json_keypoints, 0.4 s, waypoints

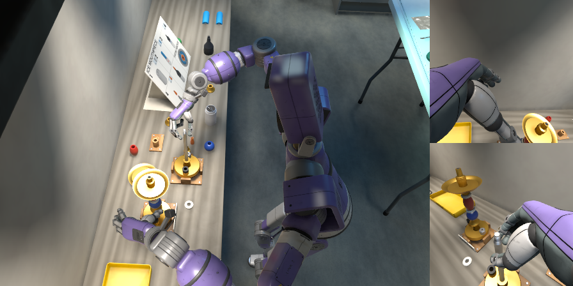R 439 -219 272, -24 51 -82, 92 39 -3, 24, tips 15 27 124, 23 66 126, 6 67 125, -10 40 66. L 517 230 474, 7 -76 -64, -100 -9 0, 96, tips 15 12 123, 21 -106 124, 4 -106 125, -13 -107 122. Base. Camera 291 733 1522, 2 -59 -81, -100 -5 2
{"right": {"points": [468.5, -281.0, 370.7, 419.0, -228.1, 272.5, 459.5, -210.8, 271.3], "thumb": [15.3, 27.3, 124.3], "index": [23.4, 66.1, 125.6], "middle": [6.4, 66.6, 125.5], "ring": [-10.0, 40.3, 65.8]}, "left": {"points": [509.1, 321.9, 551.7, 459.4, 225.3, 474.6, 574.9, 235.6, 474.3], "thumb": [15.1, 12.0, 123.1], "index": [21.1, -105.7, 124.2], "middle": [4.0, -106.2, 125.3], "ring": [-12.5, -106.9, 121.5]}, "base": [0.0, 0.0, 0.000]}

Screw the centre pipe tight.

{"right": {"points": [495.0, -281.9, 358.6, 423.9, -231.4, 273.3, 457.7, -203.3, 273.1], "thumb": [15.2, 27.5, 124.3], "index": [23.3, 66.7, 125.7], "middle": [5.9, 66.5, 125.5], "ring": [-10.0, 40.3, 65.9]}, "left": {"points": [509.4, 322.0, 552.2, 459.7, 225.4, 475.0, 575.2, 235.7, 474.8]}}
